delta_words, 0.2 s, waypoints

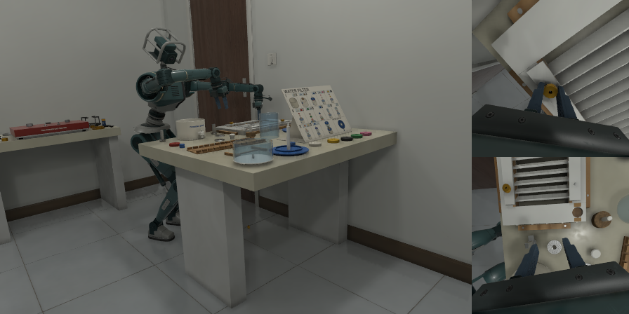R -86 142 1998, 19 96 23, 76 0 -65, 48. L 156 265 2389, 0 100 0, -14 0 -99, 25. Base. Camera 1055, -1 22 97, 100 6 0

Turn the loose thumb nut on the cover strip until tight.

R right 0 tipaway 0 L up 1 cw 7 close 25 B500500500
